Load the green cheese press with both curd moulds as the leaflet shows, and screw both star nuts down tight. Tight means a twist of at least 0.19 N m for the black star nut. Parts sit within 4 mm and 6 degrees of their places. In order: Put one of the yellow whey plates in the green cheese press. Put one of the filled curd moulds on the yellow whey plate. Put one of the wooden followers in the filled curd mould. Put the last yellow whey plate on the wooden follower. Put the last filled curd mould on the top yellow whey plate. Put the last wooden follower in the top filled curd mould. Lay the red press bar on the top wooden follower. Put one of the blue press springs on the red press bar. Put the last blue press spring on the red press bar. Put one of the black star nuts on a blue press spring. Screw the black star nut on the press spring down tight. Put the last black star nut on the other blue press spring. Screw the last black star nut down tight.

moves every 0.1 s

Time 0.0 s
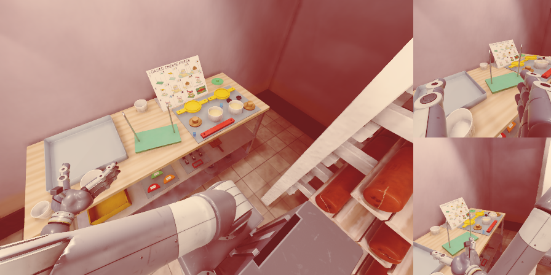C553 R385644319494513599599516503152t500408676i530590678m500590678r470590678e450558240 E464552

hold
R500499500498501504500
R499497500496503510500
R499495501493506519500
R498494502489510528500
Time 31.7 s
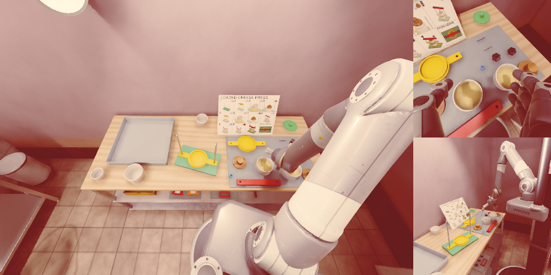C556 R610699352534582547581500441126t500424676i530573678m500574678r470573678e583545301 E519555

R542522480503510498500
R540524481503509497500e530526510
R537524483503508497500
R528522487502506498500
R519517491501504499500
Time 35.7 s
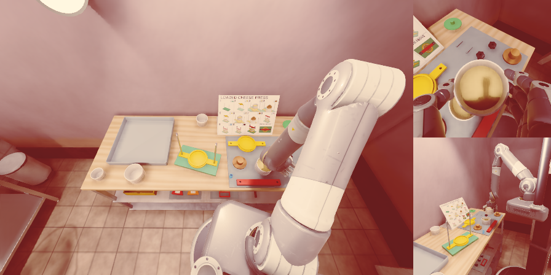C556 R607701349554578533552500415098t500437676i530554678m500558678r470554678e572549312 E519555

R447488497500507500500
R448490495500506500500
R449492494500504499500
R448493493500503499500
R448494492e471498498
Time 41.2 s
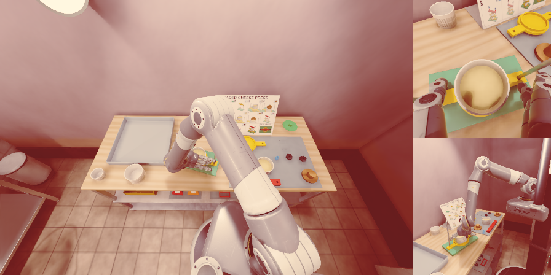C556 R487724368535577553584500445152t500410677i530615665m500590678r470619662e506582326 E519555

Rt500496499
R501495499500501500500t500497499i500506495r500505496
R502486497500502500500
R505473496500504500500t500508500i500508493m500492500r500505495
R511462495500508500500t500512500m500488500
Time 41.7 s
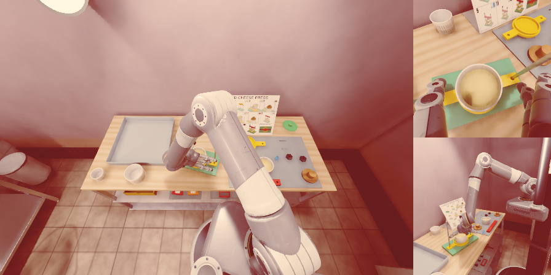C556 R489716367537577552581501441150t500411677i530619662m500585679r470623658e508577324 E519555

R518456495500511500500m500489499
R525456495500512500500t500509499m500490500r500501499e520465487
R532459495500513499500t500508499m500489500e524467488
R538464496500513499500t500507499m500488500
R543469496500512499500t500507500m500489500
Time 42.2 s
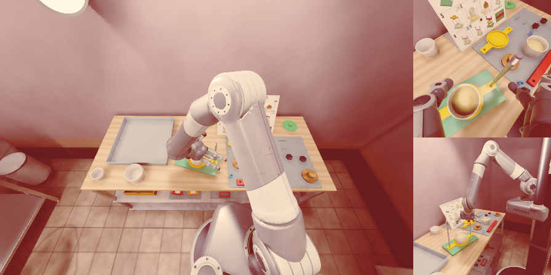C556 R505694364547577543566502425118t500425676i530622659m500567678r470625657e519558317 E519555

R547473496499511499500t500507500m500489500
R549478496499509499500t500507500m500488500
R550484496499507499500t500508500m500489500
R552488496500506500500t500509500m500488500
R552492495500505500500t500509500m500488500e527486491
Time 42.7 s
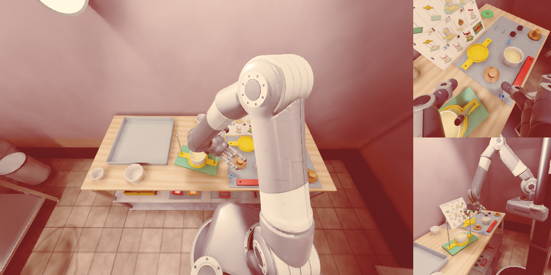C556 R533685362552577535555501416092t500435676i530622659m500550678r470625657e533545309 E519555

R553496495t500509500m500495500
R553499495500502499500t500510500m500495500
R553501494t500510500
R552504494500501500500t500510500
R552506493t500510500
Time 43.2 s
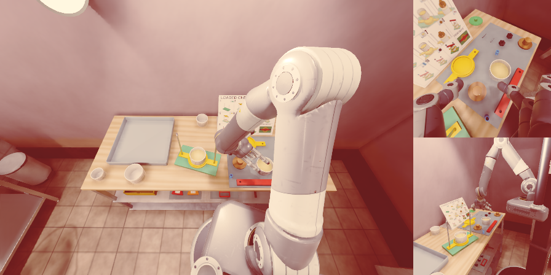C556 R562685359554577534552501415072t500448676i530622659m500544678r470625657e546540306 E519555

R552508493t500503500i500502498m500492499r500499501e526500501
R552510493500499499500t500502500m500499500r500500501e528503503
R552512492t500504499m500495499r500499501
R550513491500499500500t500503499i500504496m500504500r500501500
R550513491500498500500t500503500m500503500
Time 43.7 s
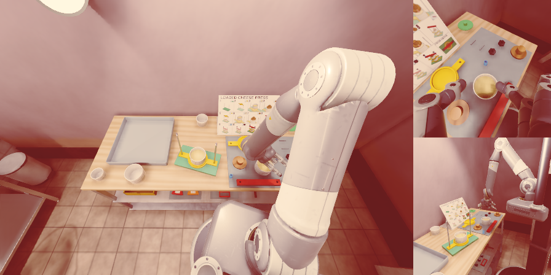C556 R587691355554577534553500415063t500453676i530621660m500540678r470623659e560542307 E519555

R550515490501498499500t500501500r500502498
R550516490501498499500
R549517490i500503497e541515502
R549517490501499500500
R549518489501499499500
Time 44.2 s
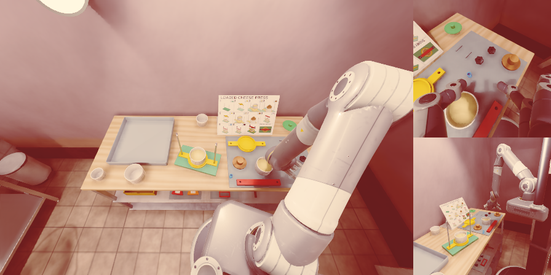C556 R617701349553576536556500417065t500454676i530621660m500543678r470625657e580550309 E519555

R548519488501499499500
R547519488501499499500i500503497
R547520488
R547521487501500499500
R547521486502501498500i500503497
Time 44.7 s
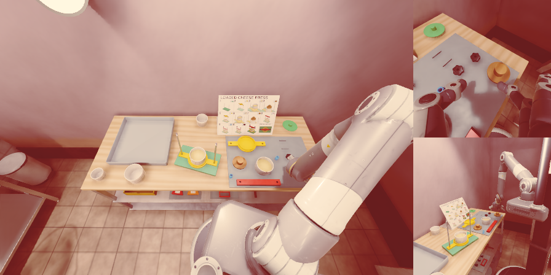C556 R644712343555575538557500418066t500454676i530619662m500543678r470625657e601561307 E519555

R545521486
R542521487501502499500i500503497
R534518489501503498500i500503497
R523514493i500506494
R512509497501502499500
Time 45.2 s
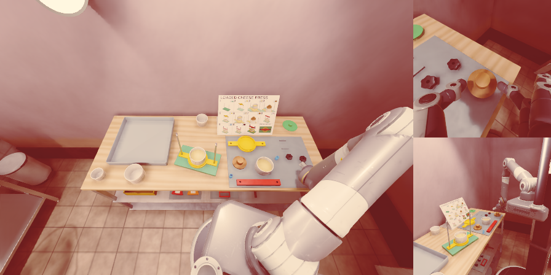C556 R662722337558572537554500416066t500454676i530618663m500543678r470625657e615573302 E519555

R505504499
hold
hold
hold
R503506503t500505500m500495500
R505513506499500500500
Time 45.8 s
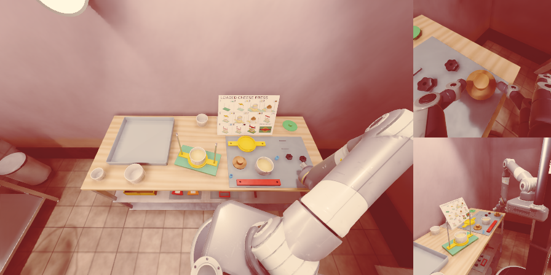C556 R663723338559572537553501415064t500455676i530619662m500543678r470625657e617575303 E519555

R507518507t500505500m500495500
R508519506t500508500m500492500
R506516504t500512500m500488500
R504511502t500501500m500498500
R502505502t500506499i500504496m500492498r500497503
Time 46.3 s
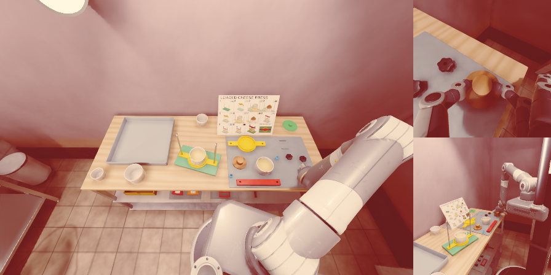C556 R667732341559572536553500415042t500465676i530619662m500531678r470625657e619584306 E519555

Rt500505500i500506495m500496500r500499500
Rt500506499i500505496m500492499r500498502
Rt500510498i500501499m500486497r500496504
Rt500513496i500494505m500479493r500494505
R500500500500499500500i500492507r500491507
